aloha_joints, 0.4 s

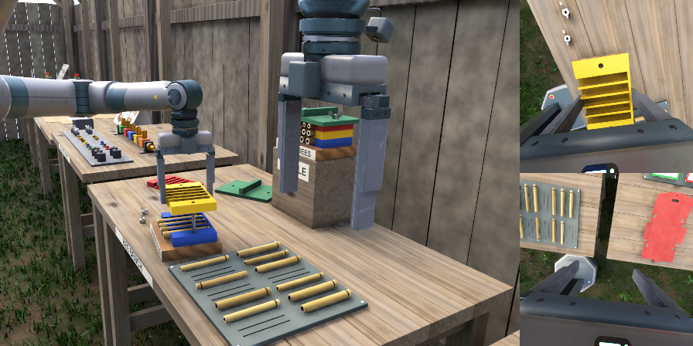R joints -21 133 25 117 126 -72 38, 482 -361 322, 0 0 -100, 0 -100 0, 128. L joints 79 51 -78 112 -95 95 -40, 560 277 117, 0 0 -100, 99 -17 0, 110. Torso joints 711. Base. Camera 159 -754 495, 49 82 -28, 86 -51 2
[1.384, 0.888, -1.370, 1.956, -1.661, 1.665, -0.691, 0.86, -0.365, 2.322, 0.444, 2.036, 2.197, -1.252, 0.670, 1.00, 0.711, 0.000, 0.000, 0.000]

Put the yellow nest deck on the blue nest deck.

[1.375, 0.889, -1.373, 1.955, -1.670, 1.657, -0.693, 0.77, -0.365, 2.322, 0.444, 2.036, 2.197, -1.252, 0.670, 1.00, 0.712, 0.000, 0.000, 0.000]
